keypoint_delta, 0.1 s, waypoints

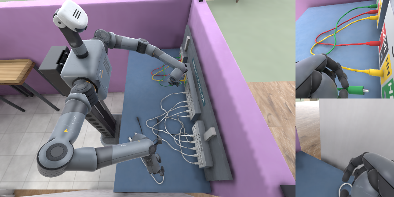R 40 842 86, 40 91 11, 10 8 -99, 6, tips 17 31 108, 25 62 109, 6 44 75, -13 40 66. L 204 909 702, 42 90 -8, 53 -32 -79, 0, tips 15 -36 108, 24 -51 109, 6 -44 71, -13 -41 62. Base. Camera 984, -3 85 53, 100 4 0

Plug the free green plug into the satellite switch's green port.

R500499501500501495499500504t500500500i500501500m500499499r500500500 L509501503498501493494504500t503494498i500505497m500500498r500500500 B500500500
